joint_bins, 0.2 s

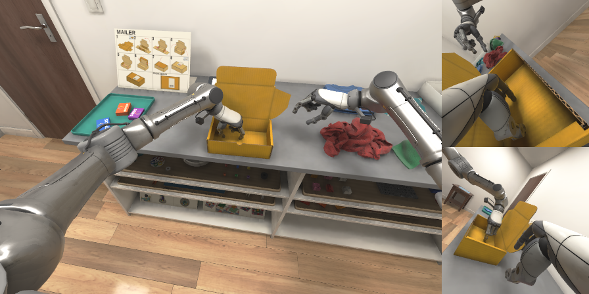R joints 50 43 -27 73 107 -62 -53, 764 -200 140, 17 45 -88, 31 82 48, 29, tips 13 19 134, 16 83 135, 7 47 80, -11 44 71. L joints 58 28 -47 70 83 -64 -52, 746 58 19, 15 -2 -99, -3 100 -2, 35, tips 13 -16 134, 17 -86 136, 7 -47 80, -11 -44 71. Torso joints 670. Base. Head 9 46. Camera 131 10 590, 69 10 -72, 15 -99 0

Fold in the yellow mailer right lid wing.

126 119 141 110 136 133 111 85 128 126 128 128 129 128 128 128 128 128 128 128 128 128 128 128 128 128 128 87 128 128 128 127 127 128 128 128 128 128 128 128 128 128 128 128 128 128
